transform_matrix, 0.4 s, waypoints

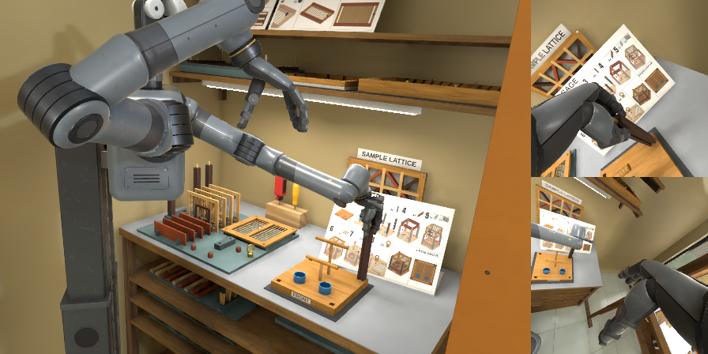R 300 -242 1441, 0 0 -100, 100 0 0, 96, tips 17 -13 122, 29 106 123, 6 107 125, -18 107 121. L 730 84 1038, 0 1 -100, -82 -57 0, 21, tips 17 -26 124, 25 -64 126, 6 -62 125, -14 -42 57. Camera 94 -1093 1588, 22 93 -29, 98 -21 6
right matrix: 0.000 1.000 0.001 0.300 1.000 0.000 0.000 -0.242 0.000 0.001 -1.000 1.441; gripper: 0.096; thumb: 0.017 -0.013 0.122; index: 0.029 0.106 0.123; middle: 0.006 0.107 0.125; ring: -0.018 0.107 0.121
left matrix: 0.570 -0.821 0.000 0.730 -0.821 -0.570 0.006 0.084 -0.005 -0.003 -1.000 1.038; gripper: 0.021; thumb: 0.017 -0.026 0.124; index: 0.025 -0.064 0.126; middle: 0.006 -0.062 0.125; ring: -0.014 -0.042 0.057

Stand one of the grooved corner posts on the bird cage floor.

right matrix: 0.001 1.000 0.000 0.301 1.000 -0.001 0.000 -0.242 0.000 0.000 -1.000 1.441; index: 0.029 0.106 0.124
left matrix: 0.570 -0.822 -0.002 0.731 -0.822 -0.570 0.006 0.084 -0.006 -0.002 -1.000 1.036; gripper: 0.038; thumb: 0.017 -0.016 0.124; index: 0.026 -0.076 0.125; middle: 0.006 -0.074 0.125; ring: -0.014 -0.041 0.062
